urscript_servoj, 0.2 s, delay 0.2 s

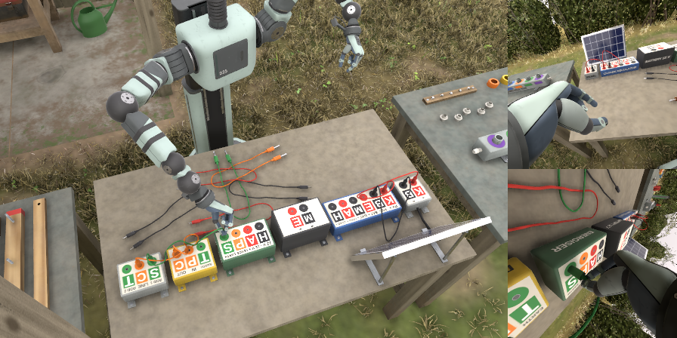R joints 119 54 35 90 12 -6 -144, 624 -342 115, 65 -33 -69, 25 94 -22, 0, tips 13 34 104, 15 42 105, 5 38 53, -8 35 47. L joints 170 20 -68 127 -57 -25 -23, 347 375 251, 6 -54 -84, -99 -12 1, 14, tips 13 -20 104, 13 -58 105, 6 -37 62, -9 -34 55. Torso joints 712. Base. Camera 1144 -575 1238, -49 32 -81, 56 83 0
servoj([2.0834, 0.9437, 0.6080, 1.5643, 0.2139, -0.1088, -2.5086]) # right
rq_move(255) # right
set_thumb([0.013, 0.034, 0.104]) # right
set_index([0.015, 0.042, 0.105]) # right
set_middle([0.005, 0.038, 0.053]) # right
set_ring([-0.008, 0.035, 0.047]) # right
servoj([2.9644, 0.3471, -1.1842, 2.2199, -0.9869, -0.4291, -0.3988]) # left
rq_move(209) # left
set_thumb([0.013, -0.020, 0.104]) # left
set_index([0.013, -0.058, 0.105]) # left
set_middle([0.006, -0.037, 0.062]) # left
set_ring([-0.009, -0.034, 0.055]) # left
set_torso([0.712])
set_base([0.000, 0.000, 0.0000])

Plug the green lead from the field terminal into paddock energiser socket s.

servoj([2.0805, 0.9422, 0.6090, 1.5621, 0.2128, -0.1097, -2.5071]) # right
set_thumb([0.014, 0.049, 0.098]) # right
set_index([0.017, 0.026, 0.098]) # right
set_middle([0.005, 0.038, 0.052]) # right
servoj([2.9641, 0.3480, -1.1851, 2.2214, -0.9870, -0.4281, -0.4017]) # left
rq_move(211) # left
set_thumb([0.013, -0.021, 0.104]) # left
set_middle([0.005, -0.037, 0.062]) # left
set_base([0.000, 0.000, 0.0003])
